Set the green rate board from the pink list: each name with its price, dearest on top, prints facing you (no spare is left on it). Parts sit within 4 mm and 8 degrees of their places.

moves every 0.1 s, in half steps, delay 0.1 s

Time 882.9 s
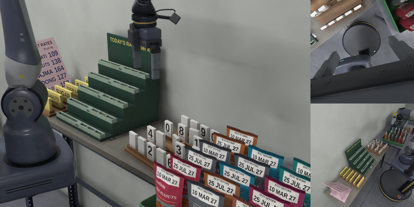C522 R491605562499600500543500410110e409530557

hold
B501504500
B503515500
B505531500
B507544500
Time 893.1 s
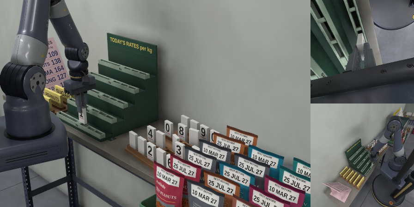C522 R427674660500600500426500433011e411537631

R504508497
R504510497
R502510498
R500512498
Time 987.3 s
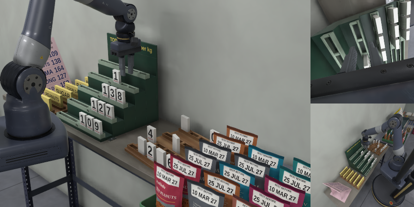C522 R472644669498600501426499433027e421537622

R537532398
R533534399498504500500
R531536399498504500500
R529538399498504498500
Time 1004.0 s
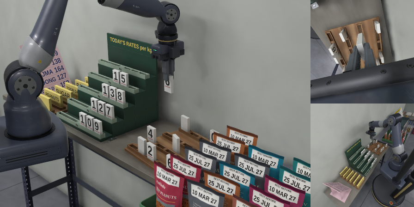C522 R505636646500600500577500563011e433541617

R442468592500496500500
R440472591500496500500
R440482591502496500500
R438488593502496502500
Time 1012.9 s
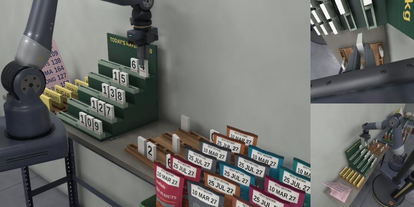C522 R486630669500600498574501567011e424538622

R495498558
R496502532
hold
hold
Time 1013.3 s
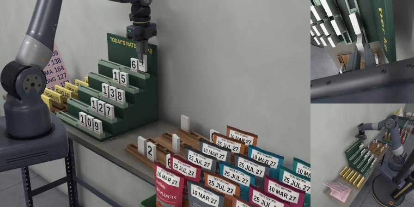C522 R484630681500600499574501568011e426541628

hold
R500500498
hold
R500504498
R500508498
R500510498
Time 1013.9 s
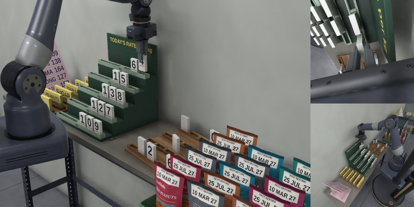C522 R485631681500600499574501568011e426541629

R500508496500500502500
R500508496
R500510498
R498510498
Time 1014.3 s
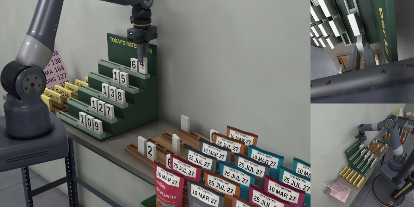C522 R485633680499600499574502568011e427542629

R498510498
R498510498
R498510498
R498510498
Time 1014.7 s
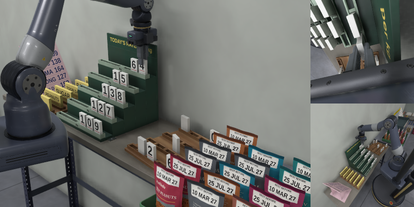C522 R485635680499600499574502568011e428542630

R500508498
R500504498
hold
hold
R500498498
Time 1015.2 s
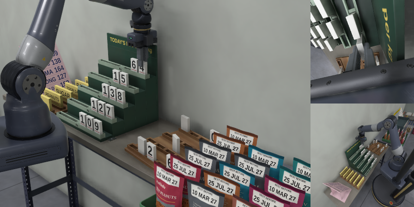C522 R485637680499600499574502568011e428542630

hold
hold
hold
R498500498500500500516
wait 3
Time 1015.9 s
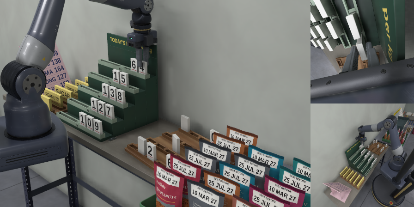C522 R485637680499600499574502568027e428542630

R500492498
R500478498
R505468489500504500500
R516464466498512500500
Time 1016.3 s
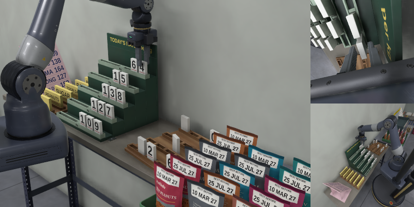C522 R485634680499600499574502567027e427542629

R525472441498524500500
R527492415494538501500
R521512398492550501500
R509530392490556501500
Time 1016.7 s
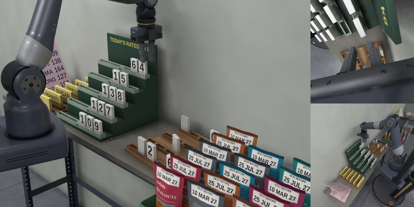C522 R490630669498600497584503553027e427540624

R497540393488560499500
R489548396488562499500
R484550399488560497500
R482554401488556497500
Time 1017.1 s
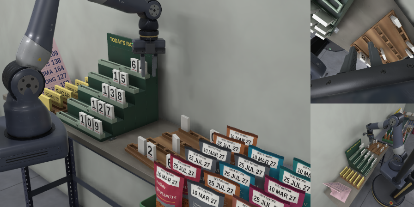C522 R490638646496599490599505512027e427538617

R480552401488548497500
R482550403490536497500
R485548406494522497500
R489544406496510498500
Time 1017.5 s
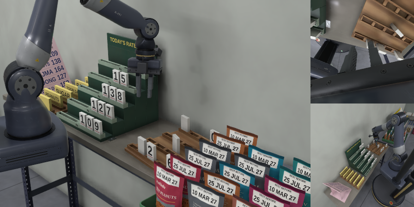C522 R486650625494599484597502476027e429538612

R491538412
R494526435
R497516457
R498506482
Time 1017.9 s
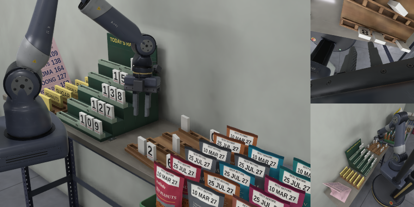C522 R484658606494598483596501471027e432538606

hold
R500498500
hold
hold
hold
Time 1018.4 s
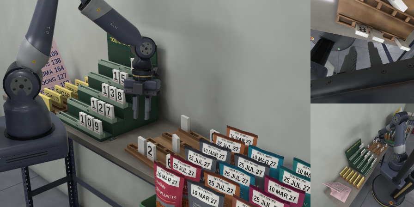C522 R484659605494598483596501472027e432538606

R500500498
hold
hold
R500500500
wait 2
R503502492502494500500
R508504485504484502500
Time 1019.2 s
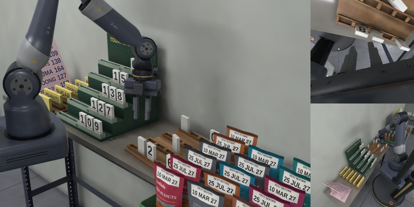C522 R485659605494598483596501472027e432539606

R511514477508466503500
R516524472512448503500
R518532470514436502500
R520534470516428500500
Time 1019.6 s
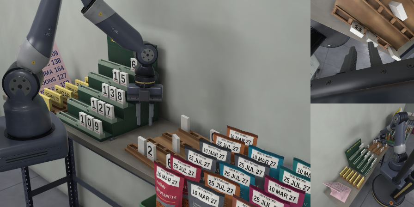C522 R488664599496599490600505508027e436541602

R518532470514430500500
R518530470512436497500
R513526479508450497500
R506522487504466499500
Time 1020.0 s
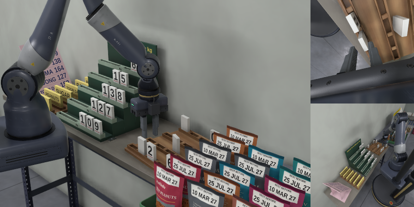C522 R492671593499600499585501552027e442544597

R503514494502484498500
hold
R498500500500500500500
hold
hold
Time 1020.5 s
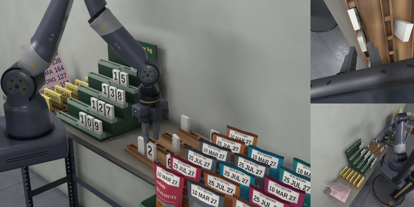C522 R492673593500600500581500558027e444545596

R498508502
R498522502500498500500
R498530502
R498530500
R500522500
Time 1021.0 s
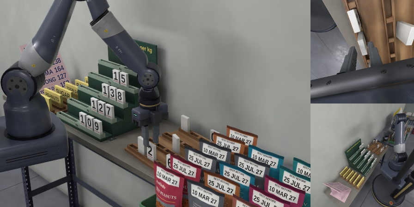C522 R492678593500600500581500559027e448548596

R500514500
R500506500
R498502500
hold
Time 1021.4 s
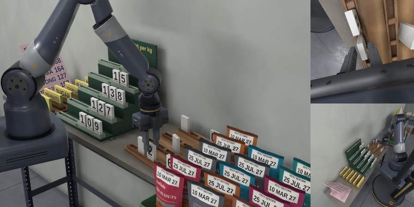C522 R492680593500600500581500559027e449549596

R498500500500500500473
hold
hold
hold
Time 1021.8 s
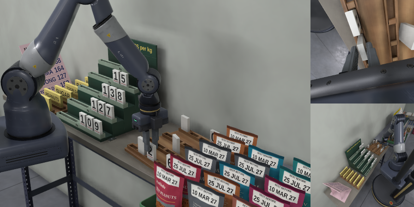C522 R492681593500600500581500559012e449549596

hold
hold
R500492500
R500478500
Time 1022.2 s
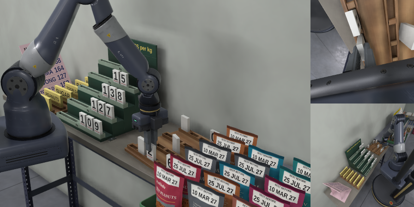C522 R492680593500600500581500559011e449549596

R498456500
R498430500
R498416502
R497418510
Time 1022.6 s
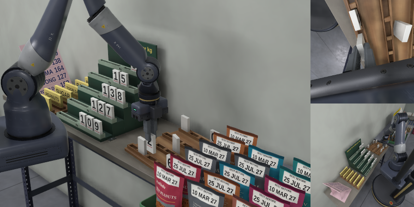C522 R492667593500600500581500559011e439542597

R493430527
R487440555
R483452576
R479462590500498500500
